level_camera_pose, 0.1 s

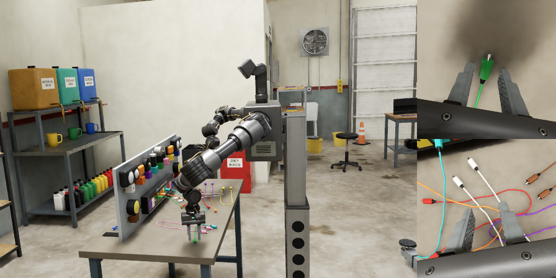R -98 599 2267, -49 87 8, 15 0 99, 33. L -106 754 1626, 0 100 0, -100 0 -7, 33. Base. Camera 1584, -1 17 98, 100 5 0
R476650817451587508515500599033 L473689656500600500400500493033 B500500500

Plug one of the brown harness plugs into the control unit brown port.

L473681656500600500400500493033
